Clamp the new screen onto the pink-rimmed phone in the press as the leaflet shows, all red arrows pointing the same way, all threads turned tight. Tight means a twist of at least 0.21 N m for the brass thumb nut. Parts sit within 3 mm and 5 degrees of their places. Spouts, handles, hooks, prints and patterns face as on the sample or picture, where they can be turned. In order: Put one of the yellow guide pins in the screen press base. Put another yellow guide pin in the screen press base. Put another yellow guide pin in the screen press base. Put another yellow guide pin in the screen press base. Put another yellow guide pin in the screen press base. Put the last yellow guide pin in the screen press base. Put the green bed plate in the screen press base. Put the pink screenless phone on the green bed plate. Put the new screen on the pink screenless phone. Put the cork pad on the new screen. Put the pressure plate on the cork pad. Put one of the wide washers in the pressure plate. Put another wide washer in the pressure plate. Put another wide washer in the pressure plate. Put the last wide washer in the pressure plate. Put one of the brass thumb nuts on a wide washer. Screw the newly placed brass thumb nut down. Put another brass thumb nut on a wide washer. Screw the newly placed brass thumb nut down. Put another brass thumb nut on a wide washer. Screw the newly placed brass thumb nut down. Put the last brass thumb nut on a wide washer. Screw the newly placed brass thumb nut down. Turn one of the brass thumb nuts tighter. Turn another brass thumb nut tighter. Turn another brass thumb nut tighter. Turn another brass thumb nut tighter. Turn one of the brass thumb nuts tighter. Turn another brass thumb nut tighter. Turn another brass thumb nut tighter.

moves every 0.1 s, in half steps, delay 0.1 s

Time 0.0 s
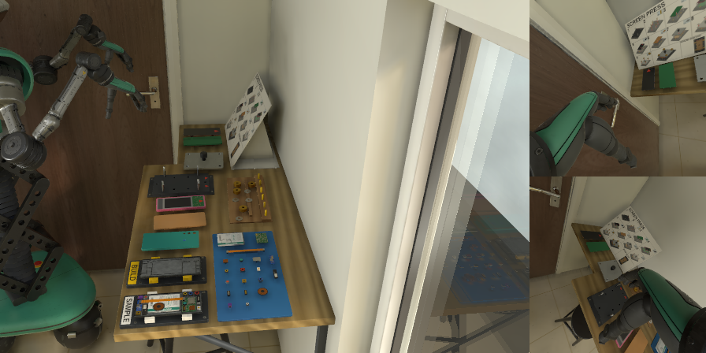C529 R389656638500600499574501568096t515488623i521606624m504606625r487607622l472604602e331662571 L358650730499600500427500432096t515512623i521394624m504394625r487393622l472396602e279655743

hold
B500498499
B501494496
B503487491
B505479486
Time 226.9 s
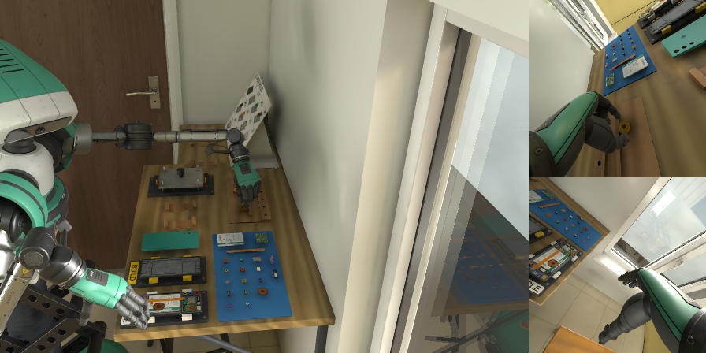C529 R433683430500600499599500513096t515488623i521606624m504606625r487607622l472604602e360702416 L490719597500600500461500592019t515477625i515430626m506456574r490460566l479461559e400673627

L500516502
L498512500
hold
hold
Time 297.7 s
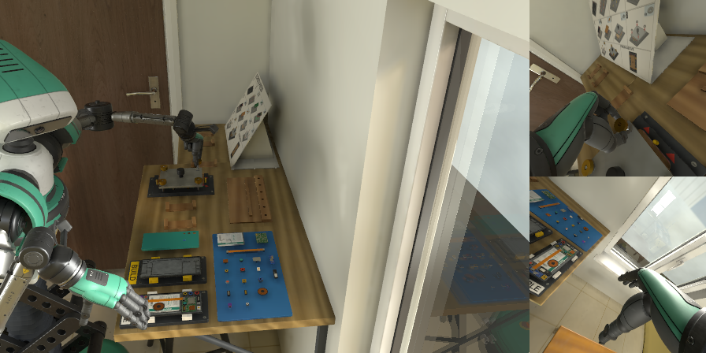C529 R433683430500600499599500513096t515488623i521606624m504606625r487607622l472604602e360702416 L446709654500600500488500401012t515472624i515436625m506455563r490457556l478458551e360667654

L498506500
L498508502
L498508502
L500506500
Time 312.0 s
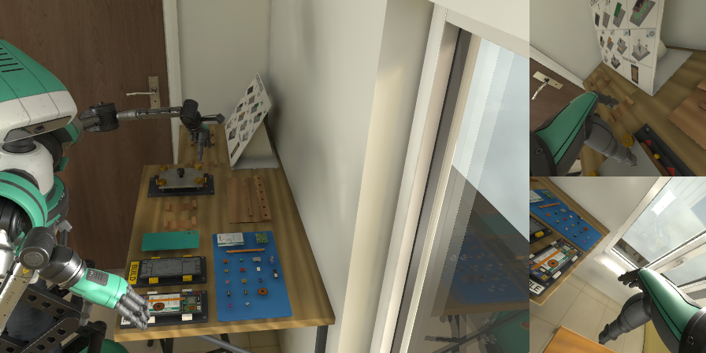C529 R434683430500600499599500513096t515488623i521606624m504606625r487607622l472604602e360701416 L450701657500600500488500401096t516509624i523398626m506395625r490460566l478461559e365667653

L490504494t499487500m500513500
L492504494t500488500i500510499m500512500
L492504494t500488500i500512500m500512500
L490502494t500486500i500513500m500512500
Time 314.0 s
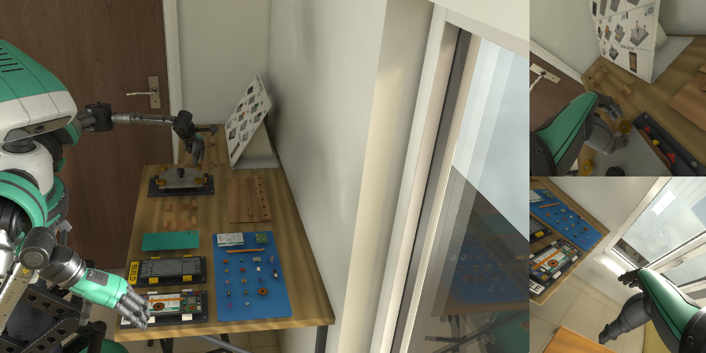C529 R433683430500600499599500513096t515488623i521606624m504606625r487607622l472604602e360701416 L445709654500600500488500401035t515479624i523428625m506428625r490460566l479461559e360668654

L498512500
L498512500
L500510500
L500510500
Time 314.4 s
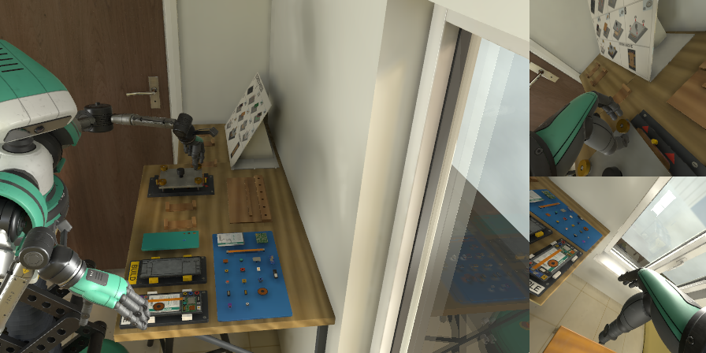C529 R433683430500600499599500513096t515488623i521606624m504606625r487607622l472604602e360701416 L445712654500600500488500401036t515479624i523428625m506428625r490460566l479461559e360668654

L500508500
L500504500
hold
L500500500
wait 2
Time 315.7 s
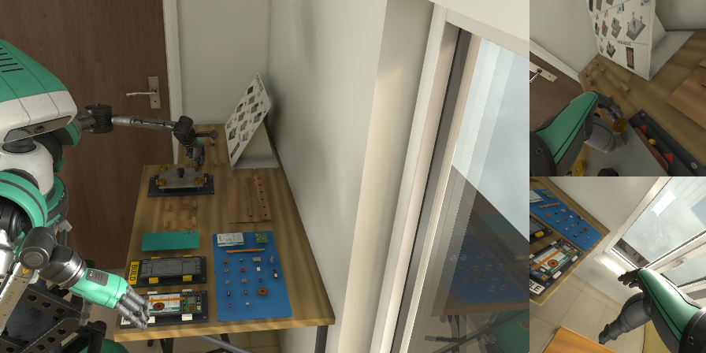C529 R433683430500600499599500513096t515488623i521606624m504606625r487607622l472604602e360701416 L446714654500600500488500401027t515474624i523432625m506432625r490460566l479461559e360669654

L498500500i500504500m500505500
Lt500501500i500504500m500499500
L500500500500502500500i500504500m500499500
L500500500500512500500t500494499i500501500m500504499
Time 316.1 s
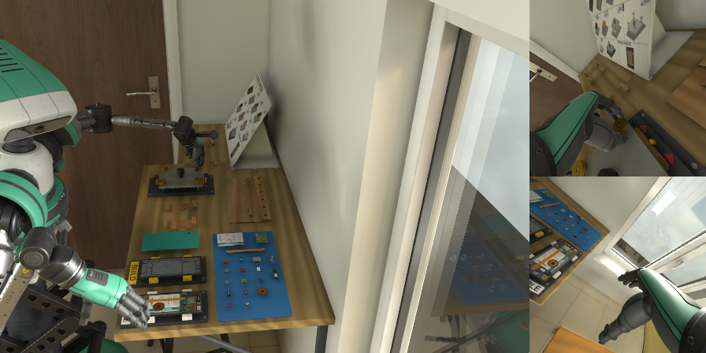C529 R433683430500600499599500513096t515488623i521606624m504606625r487607622l472604602e360701416 L446714654500600500488500401023t515473625i524436625m506434626r490460566l479461559e360669654

L498500500500524500500t501483496i499506498m500509497r500500498l500500498
L498498498500536500500r500500497
L498498500500544500500t501482494i499508497m499509496l500500497
L500498500502548500500t500480494i499510497m499511496r500500497
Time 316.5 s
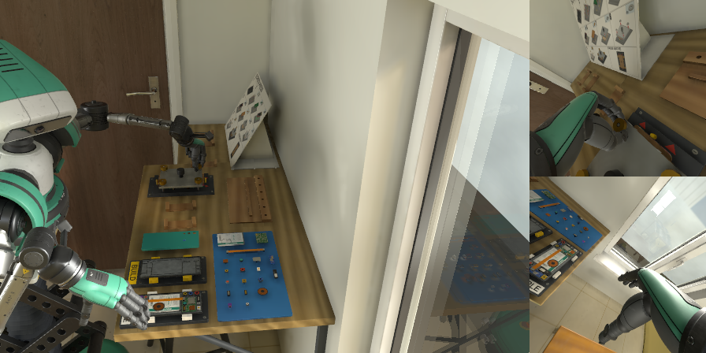C529 R434683430500600499599500513096t515488623i521606624m504606625r487607622l472604602e360701416 L446714654500600500469500405019t517470624i524437625m507436625r490460564l479461557e356667655

L500498500502546500500t499481493m499510496r500500497l501500498
L500496500500534500500t498478492i498511496m500511496l501499498
L498498500500524498500t498475491i498512496m500512495r500500497l500499498
L500498500500518498500t498474490i498513495m500513494l500500498
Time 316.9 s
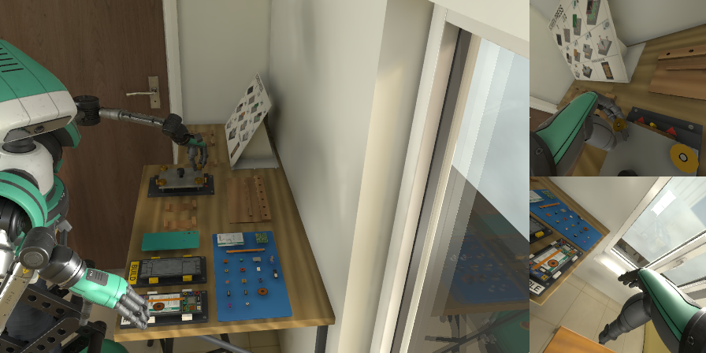C529 R433683430500600499599500513096t515488623i521606624m504606625r487607622l472604602e360701416 L446714654499600500444500417018t518470624i524437625m506437625r490460561l479460555e349663656

L500496500500516500500r500499497l500500498
L500496500500516500500l500499498
L500496500500516500500
L498496500500516500500t497474490i498512496r499499498l500499499
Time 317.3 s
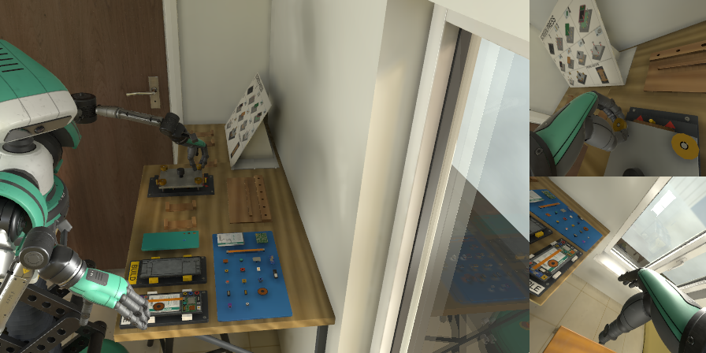C529 R434683430500600499599500513096t515488623i521606624m504606625r487607622l472604602e360701416 L446714654500600500434500425017t518470624i524438625m506437625r490459558l479459552e346661656

L498496500500516498500
L500496500500516498500
L500496500500516500500t496474490r500498499l500500499
L500496500500516500500
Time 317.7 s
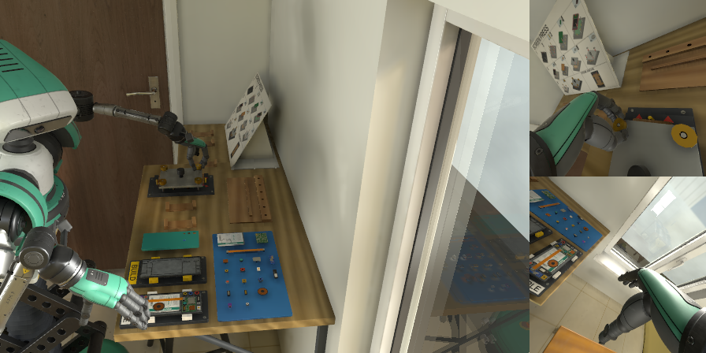C529 R434683430500600499599500513096t515488623i521606624m504606625r487607622l472604602e360701416 L445714654500600500426500432017t518470624i524438625m506437625r490459556l478459551e343659657

L500496500500520500500
L498496500500530500500
L498496500500538500500
L498496500500534498500
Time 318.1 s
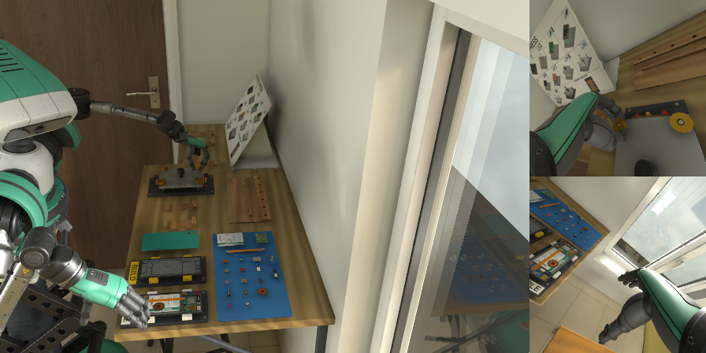C529 R434683430500600499599500513096t515488623i521606624m504606625r487607622l472604602e360701416 L445714654500600500416500446018t517470624i524438625m506437625r490457556l478459551e341657657

L500496500500524498500
L500496500500518500500t495475490
L500496500500516500500
L500496500500516500500
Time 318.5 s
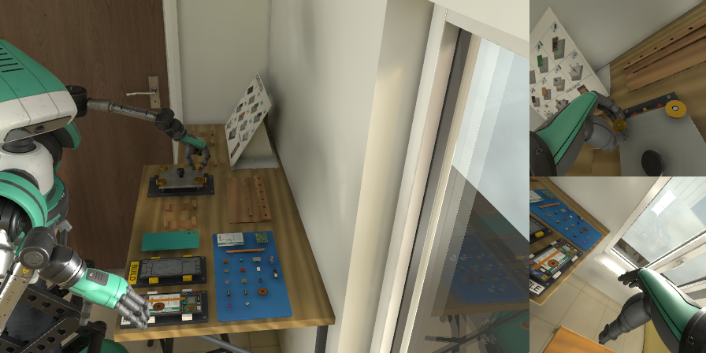C529 R434683430500600499599500513096t515488623i521606624m504606625r487607622l472604602e360701416 L445714654500600500408500462018t517470624i524438625m506437625r490457556l478459551e338655656

L498496500502520500500
L498496500500530500500
L500498500498494500500
hold
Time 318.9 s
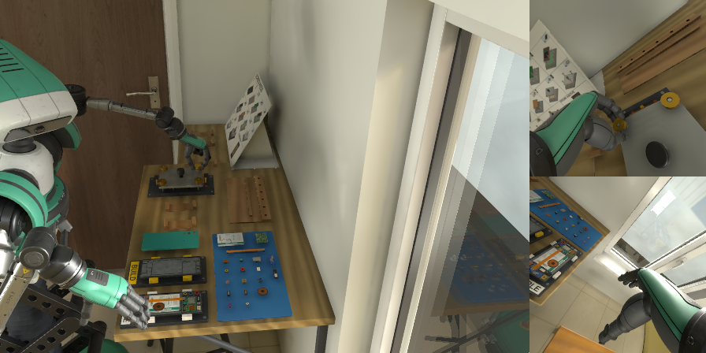C529 R434683430500600499599500513096t515488623i521606624m504606625r487607622l472604602e360701416 L445714654500600500403500476018t517470624i524438625m506437625r490457556l478459551e337654656

hold
hold
hold
L498498502502508500500
L498500502502516500500
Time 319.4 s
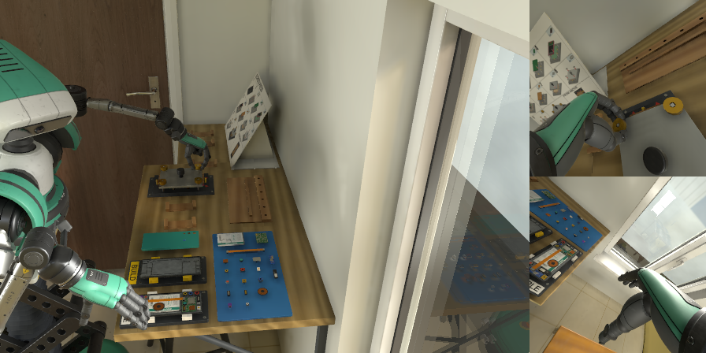C529 R434683430500600499599500513096t515488623i521606624m504606625r487607622l472604602e360701416 L445714653500600499406500466018t515470624i524438625m506436625r490457556l478459551e338654656

L498500502500520500500
L498498502500520500500
L498498502500520500500
L498498504500520500500
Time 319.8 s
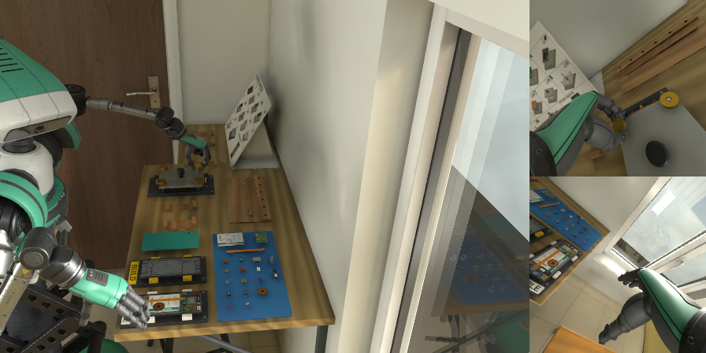C529 R434683430500600499599500513096t515488623i521606624m504606625r487607622l472604602e360701416 L445715653500600500402500478018t516470624i524438625m506436625r490457556l478459551e337654656

L498498502500520500500
L500498502500520500500
L500498502500516500500
L498498502500510500500
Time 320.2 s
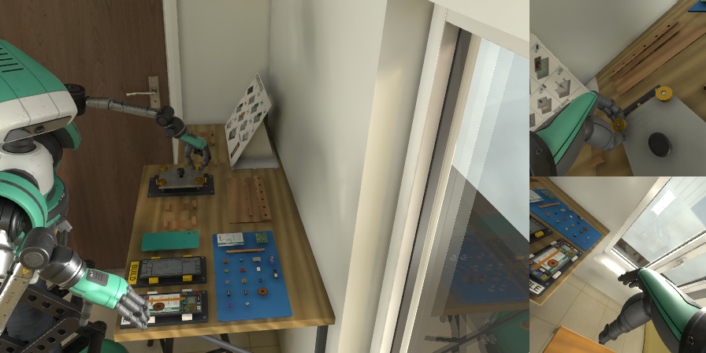C529 R434683430500600499599500513096t515488623i521606624m504606625r487607622l472604602e360701416 L445715653500600500400500491018t517470624i524438625m506437625r490457556l478459551e337653656

L498498502500508500500t494474490
L500498502500508500500
L500498502500508500500
L500498502500508500500
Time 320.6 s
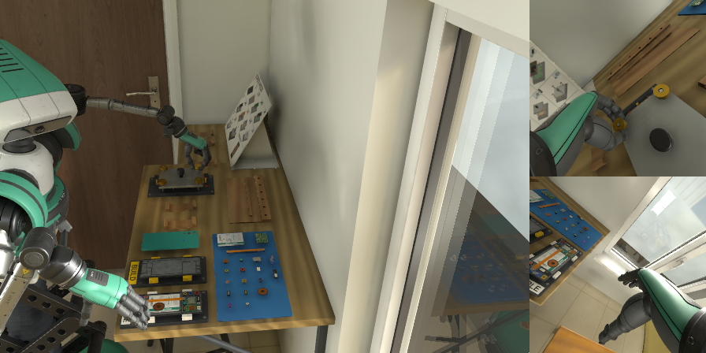C529 R434683430500600499599500513096t515488623i521606624m504606625r487607622l472604602e360701416 L445715653499600500400499497018t517470624i524438625m506437625r490457556l478459551e337653656

L500498502500508500500
L498498502500508500500
L498498502502508498500
L500498502502508500500
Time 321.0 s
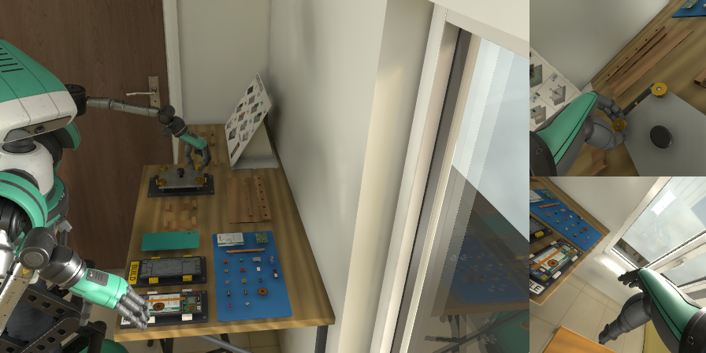C529 R434683430500600499599500513096t515488623i521606624m504606625r487607622l472604602e360701416 L445715653499600499400499502018t517470624i524438625m506437625r490457556l478459551e337654656

L500498504500508500500t493475490
L500498504500508500500
L500498504500508500500
L500498504500508500500
